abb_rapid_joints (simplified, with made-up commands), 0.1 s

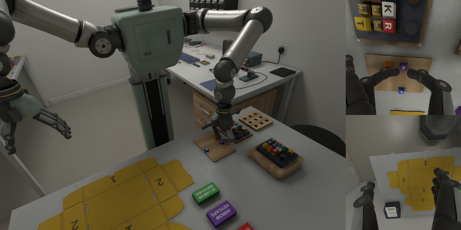R joints -7 126 -1 105 -71 32 22, 420 -525 263, 0 0 -100, 0 100 0, 126, tips 0 -75 145, 23 74 147, 0 74 147, -23 74 147. L joints 96 19 -115 96 -66 3 -13, 515 81 24, 0 -1 -100, 100 1 0, 14, tips 0 17 129, 23 -102 129, 0 -15 131, -23 -103 129. Torso joints 708. Base. Camera 998 -339 603, -76 33 -56, 46 88 -10
T_ROB_R: MoveAbsJ [-6.9,126.4,-0.6,104.7,-70.9,32.4,22.4], v10, fine, tool0;
T_ROB_R: g_MoveTo 126.1;
T_ROB_R: Set_thumb [0.0,-75.3,145.1];
T_ROB_R: Set_index [23.0,73.6,146.7];
T_ROB_R: Set_middle [0.0,73.6,146.7];
T_ROB_R: Set_ring [-23.0,73.6,146.7];
T_ROB_L: MoveAbsJ [96.1,19.4,-114.8,95.9,-66.3,3.2,-13.2], v10, fine, tool0;
T_ROB_L: g_MoveTo 13.8;
T_ROB_L: Set_thumb [0.0,16.6,129.2];
T_ROB_L: Set_index [23.0,-102.2,129.2];
T_ROB_L: Set_middle [0.0,-15.0,131.2];
T_ROB_L: Set_ring [-23.0,-103.0,128.7];
Set_torso [707.6];
Set_base [0.0,0.0,0.0];

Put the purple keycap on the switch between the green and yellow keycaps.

T_ROB_L: MoveAbsJ [95.8,19.6,-115.0,96.0,-65.9,2.6,-13.2], v30, fine, tool0;
T_ROB_L: g_MoveTo 13.3;
T_ROB_L: Set_thumb [0.0,16.7,129.3];
T_ROB_L: Set_index [23.0,-101.7,129.8];
T_ROB_L: Set_middle [0.0,-14.4,131.1];
T_ROB_L: Set_ring [-23.0,-103.3,128.8];
Set_base [0.0,0.1,0.0];
